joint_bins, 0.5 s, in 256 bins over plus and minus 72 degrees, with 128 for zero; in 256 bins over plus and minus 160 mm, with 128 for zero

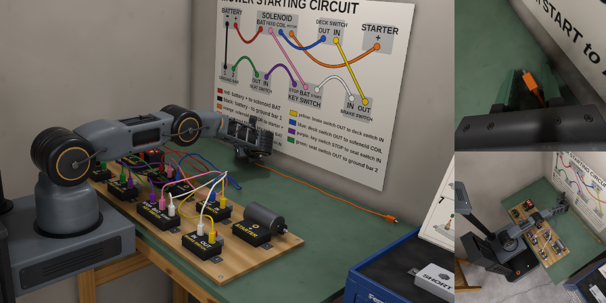R joints 1 80 36 70 60 75, 755 145 873, 33 81 -49, 93 -38 1, 31. Torso joints 492. Base. Camera -314 -972 1448, 62 70 -35, 76 -65 4

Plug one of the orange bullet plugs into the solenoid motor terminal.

128 128 128 128 128 128 4 128 128 128 128
